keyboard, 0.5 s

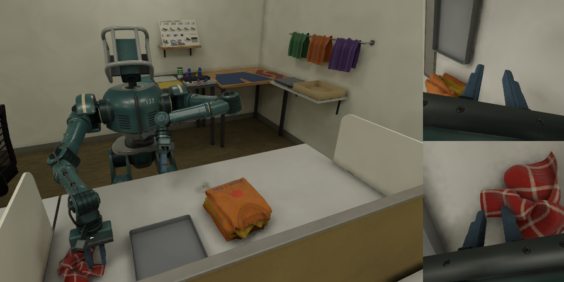R -351 683 523, 1 99 -15, -92 -5 -40, 26. L -196 577 868, 5 79 -62, -30 60 74, 32. Base. Camera 706, 0 46 89, 100 0 0

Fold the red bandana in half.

R> f4 s1
